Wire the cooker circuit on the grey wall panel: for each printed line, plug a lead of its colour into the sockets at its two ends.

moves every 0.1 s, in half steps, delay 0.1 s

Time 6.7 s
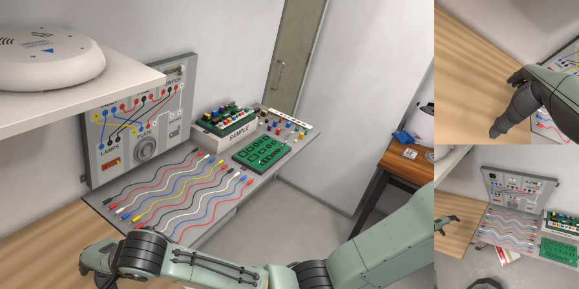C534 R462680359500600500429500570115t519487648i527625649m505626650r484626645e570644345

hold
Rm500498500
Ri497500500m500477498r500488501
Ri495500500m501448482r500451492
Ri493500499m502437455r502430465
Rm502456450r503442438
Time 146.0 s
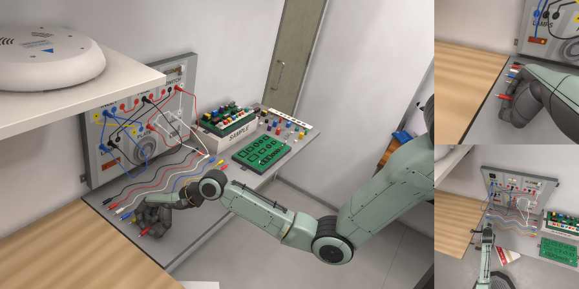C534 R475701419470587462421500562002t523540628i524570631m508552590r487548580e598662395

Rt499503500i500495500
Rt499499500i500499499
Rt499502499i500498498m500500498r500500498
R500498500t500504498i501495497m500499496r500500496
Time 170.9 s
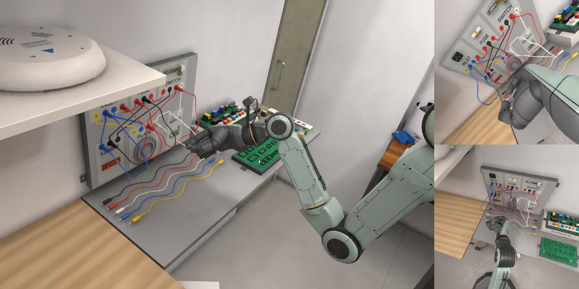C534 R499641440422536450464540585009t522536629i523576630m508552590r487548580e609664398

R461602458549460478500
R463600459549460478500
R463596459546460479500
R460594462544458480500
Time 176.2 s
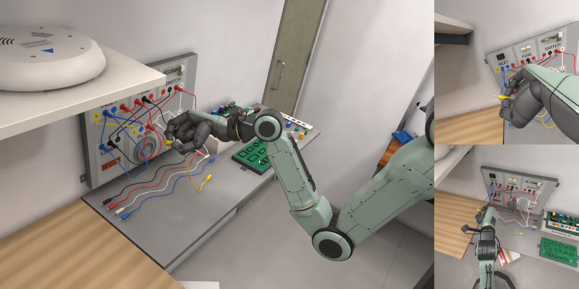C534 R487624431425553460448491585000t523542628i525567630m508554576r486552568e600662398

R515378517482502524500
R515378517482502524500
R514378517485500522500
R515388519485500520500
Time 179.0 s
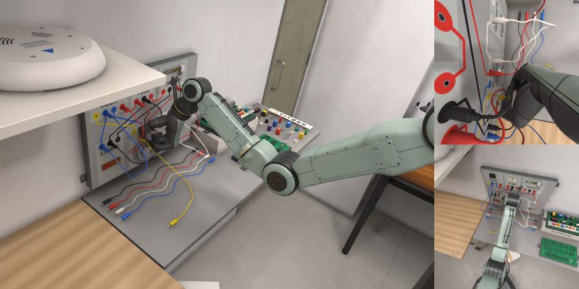C534 R460657475413544480538588530000t523542628i525566630m508554576r486552567e566637426

R499498502t500503499i501496499m500500501r500499500
Ri501497499m500499502r501499502
Rm500499503r501499503
Rm500499503r500499503
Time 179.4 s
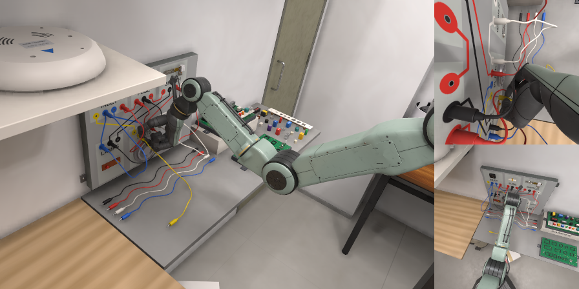C534 R460657475413544480537588530000t522542629i525566631m508554577r486551569e565636426

Rm500500503
hold
R500500500
R497502501
R494502505
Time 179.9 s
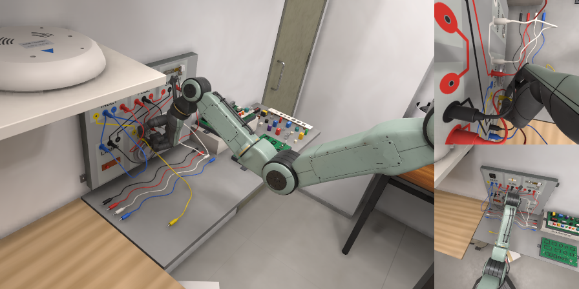C534 R460657475413544480537588530000t522542629i525566631m508553580r486550571e565636426

R492500506
R494498506
R498496508
R500494508
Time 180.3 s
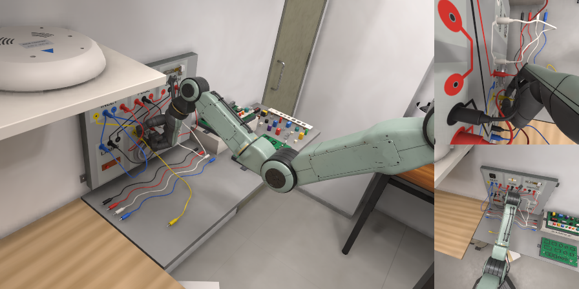C534 R458658476413544480537588530000t522542629i525566631m508553580r486550571e564635427

hold
Ri500496498r500500501
hold
hold
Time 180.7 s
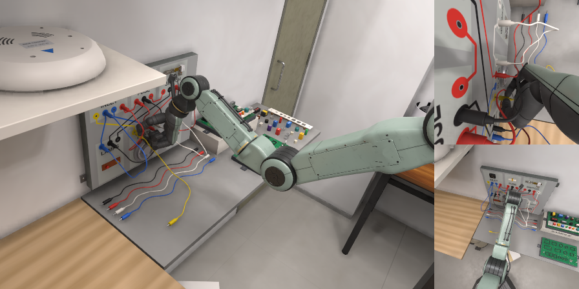C534 R458657477412544480537588530000t522542629i525566631m508553580r486550571e564634428

hold
R499500502t501504498
Rt501505498i501495498m500500499r500500499
R497500503i501494497m500500497r500501498
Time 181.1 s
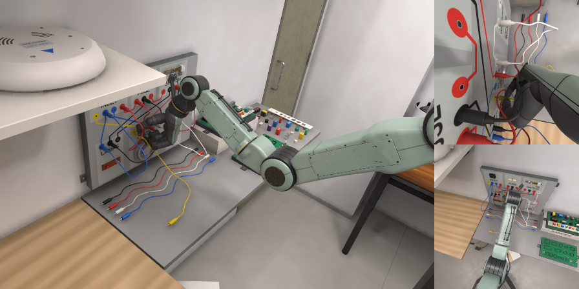C534 R458657477412544480537588530000t522542629i525566631m508553580r486550572e564634428

Rt501507497r500501497
Rt501508497i501492496m500500497
R497500503r500500498
R494500505t502509496i502491495m500501499
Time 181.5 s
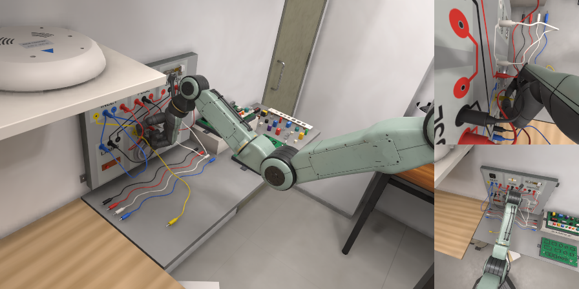C534 R458657478412544480537588530000t522542629i525566631m508553577r486551569e564634428

R494500505t502510495i502489494
R494500505
R492500506
hold
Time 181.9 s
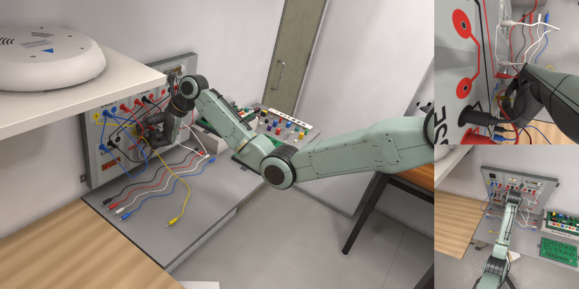C534 R457657478412544480537588530000t522542629i525566631m508554576r486551568e563633428

hold
hold
hold
R494500505t503517492i504484490r500500501
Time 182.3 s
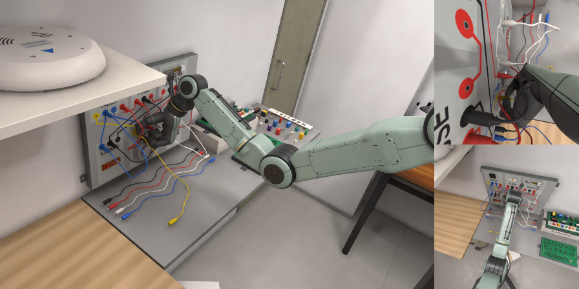C534 R457657478412544480537588530000t522542629i525566631m508554576r486551568e563633429

Rt504524486i505477484
R494500506t504525485i505476483
R491502508r500500499
R489500509t505525485i506475482
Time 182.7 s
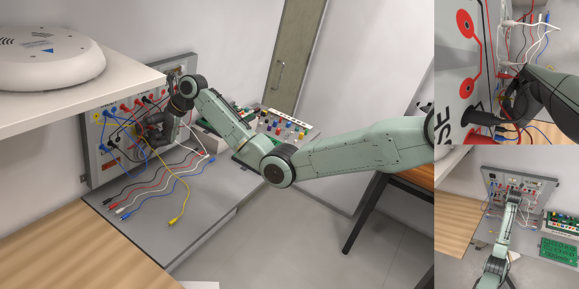C534 R457657478413544480537588530000t521543629i525567632m508554576r486551569e563632429

R489500509
R488500511
R486502512
R485502514
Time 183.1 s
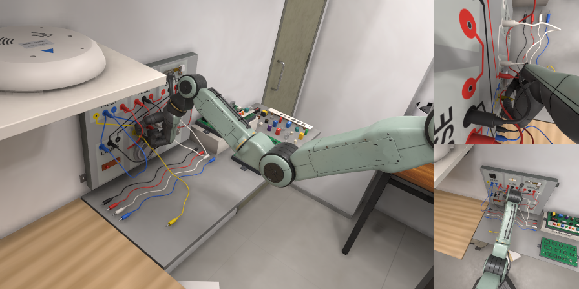C534 R456657479413544480537588530000t520543628i524567632m508554576r486551568e562632429

R486502512
R486502512
R483502514
R483502515
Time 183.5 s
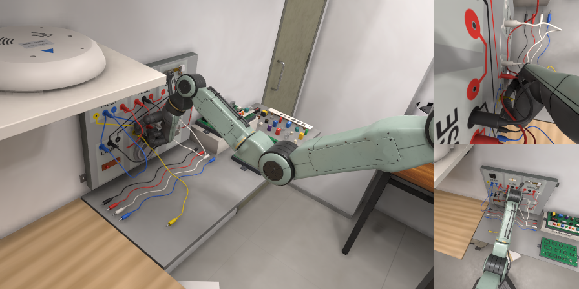C534 R456657479412544480537588530000t520543628i524567632m508554576r486551568e561631430

R488502511
R494502506
R494502505
hold
